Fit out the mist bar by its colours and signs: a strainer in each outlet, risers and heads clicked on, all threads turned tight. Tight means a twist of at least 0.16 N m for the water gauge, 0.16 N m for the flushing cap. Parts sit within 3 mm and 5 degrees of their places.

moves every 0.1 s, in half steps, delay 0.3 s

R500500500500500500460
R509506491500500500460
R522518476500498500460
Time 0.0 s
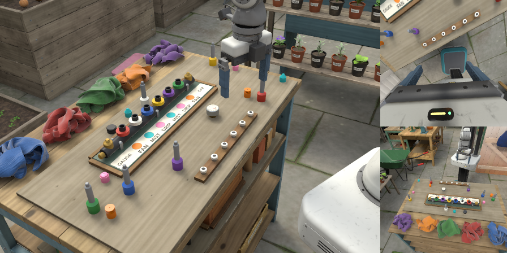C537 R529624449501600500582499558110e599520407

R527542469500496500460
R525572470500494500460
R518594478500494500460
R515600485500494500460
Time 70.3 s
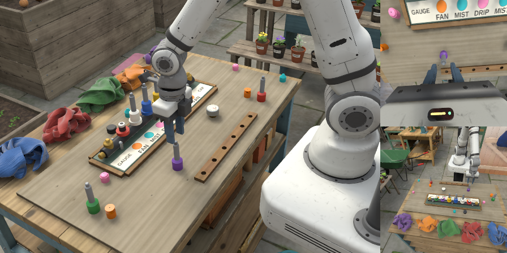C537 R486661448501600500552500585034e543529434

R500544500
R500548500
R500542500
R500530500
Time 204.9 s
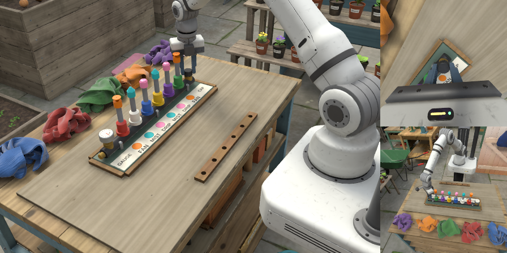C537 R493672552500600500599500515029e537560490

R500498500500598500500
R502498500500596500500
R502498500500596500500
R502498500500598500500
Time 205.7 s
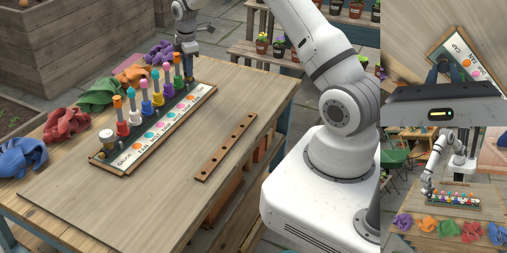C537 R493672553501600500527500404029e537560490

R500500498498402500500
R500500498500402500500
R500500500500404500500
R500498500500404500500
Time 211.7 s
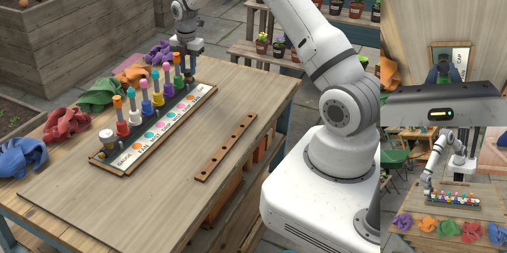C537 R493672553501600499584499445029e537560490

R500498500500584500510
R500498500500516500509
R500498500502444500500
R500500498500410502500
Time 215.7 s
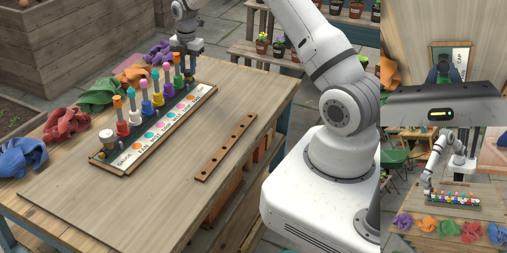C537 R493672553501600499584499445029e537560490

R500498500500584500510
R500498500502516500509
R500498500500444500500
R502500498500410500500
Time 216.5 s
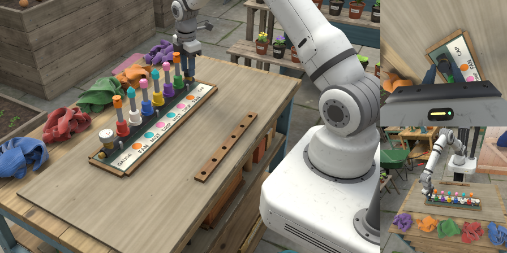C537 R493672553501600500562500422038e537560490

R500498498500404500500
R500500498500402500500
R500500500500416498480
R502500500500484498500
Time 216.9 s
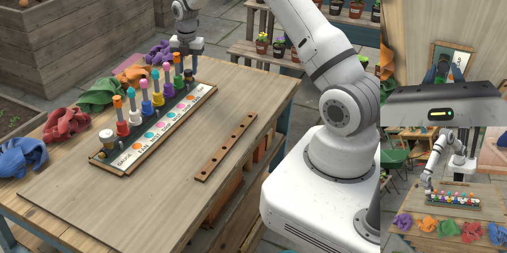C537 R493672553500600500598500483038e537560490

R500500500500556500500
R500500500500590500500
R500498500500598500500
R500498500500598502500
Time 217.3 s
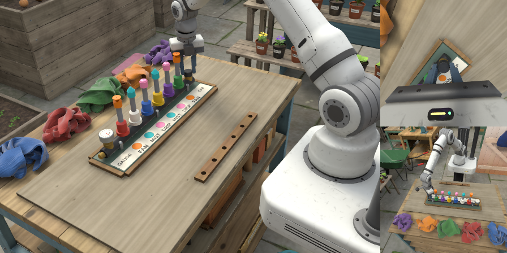C537 R493672553501600500599499515029e537560490

R500498500500598502500
R500498500500596500500
R500498500500596500500
R500498500500598500500
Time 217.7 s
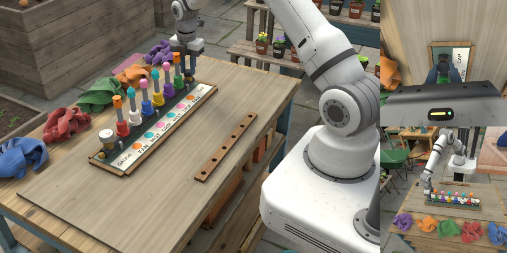C537 R493672553501600499584499445029e537560490

R500498500500592500500
R500498500500556500500
R500498500500522500500
hold
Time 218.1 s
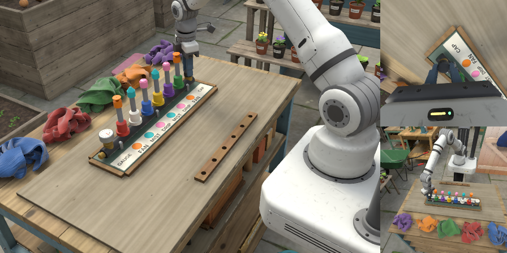C537 R493672553501600499527499404029e537560490

hold
R502498500500458500510
R502498500500414500500
R500498500500398500500
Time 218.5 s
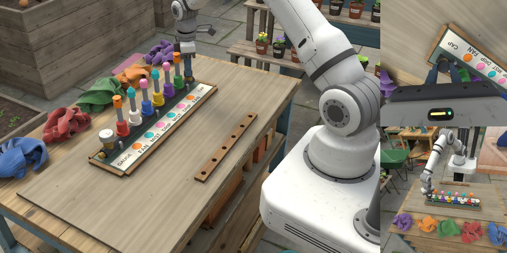C537 R493672553501600499511499401029e537560490

R500498500500398500500
R500500498500396500500
R500500498500396500500
R502500500500396500500
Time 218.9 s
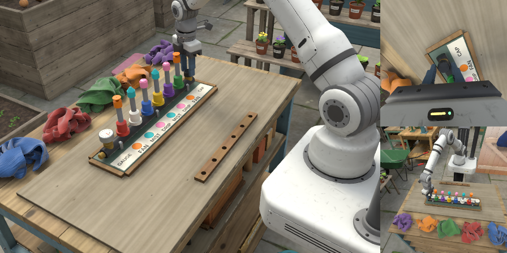C537 R493672553501600499565499424039e537560490

R502500500500410500480
R500500500500478500500
R500500500500550500500
R500500500500584500500
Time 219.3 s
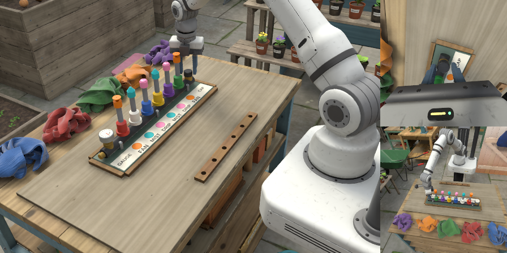C537 R493672553501600500600499490039e537560490

R500500500500592500500
R500500500500594500500
R500500500500586500500
R500500500500556500500
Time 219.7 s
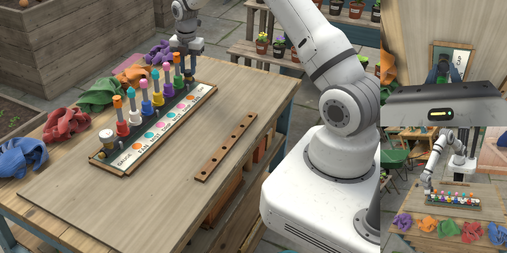C537 R493672553501600500590499457028e537560490

hold
hold
hold
hold
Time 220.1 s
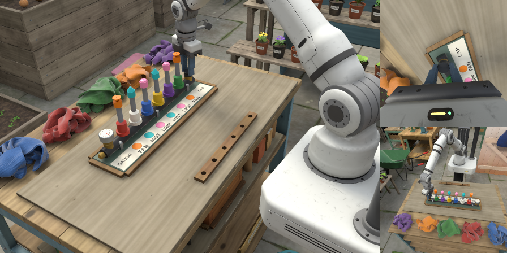C537 R493672553501600499559499420028e537560490

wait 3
R500502500500530500500
R500502500500560500500
R500500500500572500500
R500500498500570500500
R500500500500546500500
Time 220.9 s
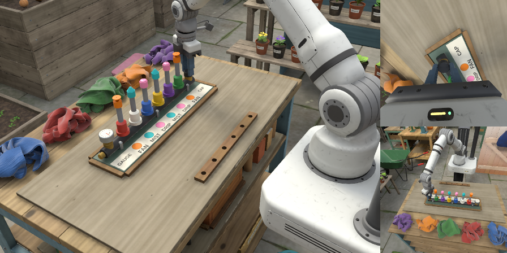C537 R493672553501600499553499415028e537560490

hold
hold
R502500500500504500517
hold
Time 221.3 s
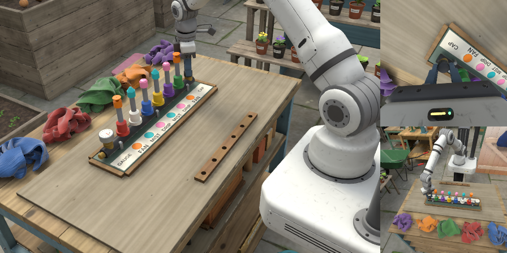C537 R493672553501600499512499401029e537560490

hold
hold
hold
hold
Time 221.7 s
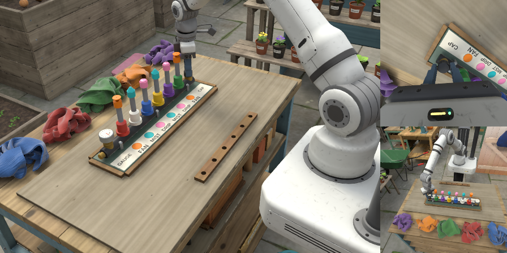C537 R493672553501600499511499401038e537560490

R500496500
R500476498500496500500
R502450498500492500500
R508424495500486500500
R515408491500478500500
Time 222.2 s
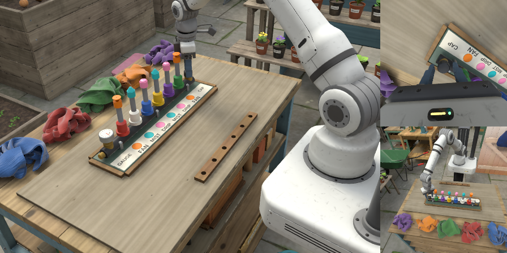C537 R493672553501600499510499401046e537560490

R526406481500472500500
R540412474500468500540
R557426467500468500540
R568440457500468500540
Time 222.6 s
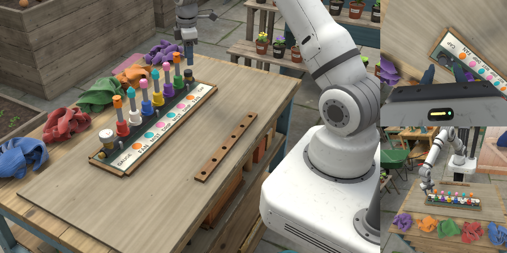C537 R495657552501600500521499402046e541553485

R576458453500470500540
R576474453500474500540
R563488460498482498535
R544494472498488498500
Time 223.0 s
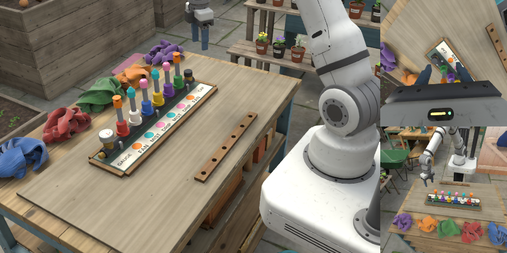C537 R504642546500600500541500409062e551540474

R523498486
hold
hold
hold
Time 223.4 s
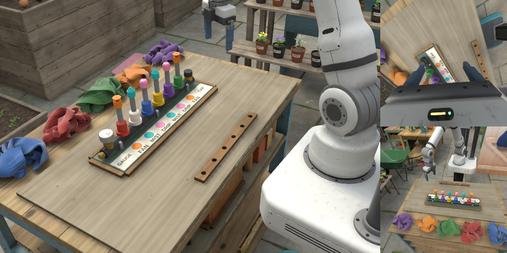C537 R519637536500600500557499418102e560532466

hold
R500500500
hold
hold
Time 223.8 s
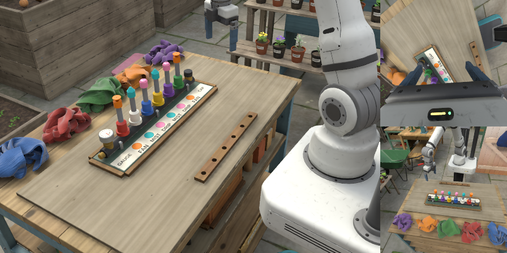C537 R520637536501600499557499418110e561532465

hold
hold
hold
hold
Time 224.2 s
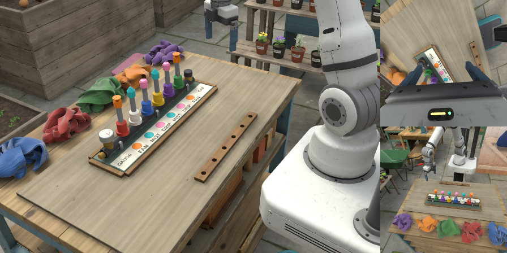C537 R520637536501600499557499418110e560532465

hold
hold
hold
hold
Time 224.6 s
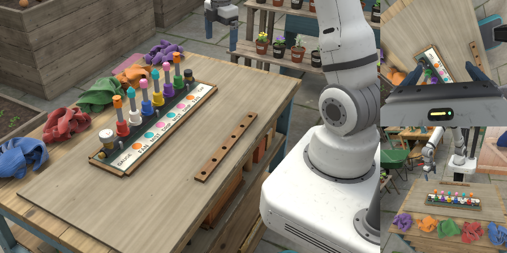C537 R520637536501600499557499418110e560532465

done
